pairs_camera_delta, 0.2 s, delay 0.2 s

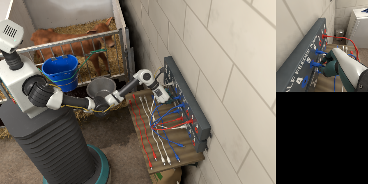R 206 38 1494, 66 25 71, 25 81 -53, 0, tips 14 39 123, 16 57 126, 7 43 70, -10 40 62, -21 39 56. Base. Camera 1350, -5 -67 -74

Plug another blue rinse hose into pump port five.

position x=+13 y=-8 z=+4 rotation rx=+0.5 ry=+0.1 rz=-0.9 thumb thumb_x=+4 thumb_y=+21 thumb_z=-9 index index_x=+5 index_y=-25 index_z=-11 middle middle_x=+0 middle_y=+0 middle_z=-4 ring ring_x=+0 ring_y=+0 ring_z=-4 little little_x=+0 little_y=+0 little_z=-3 | base forward=+0 left=+0 turn_left=+0.0
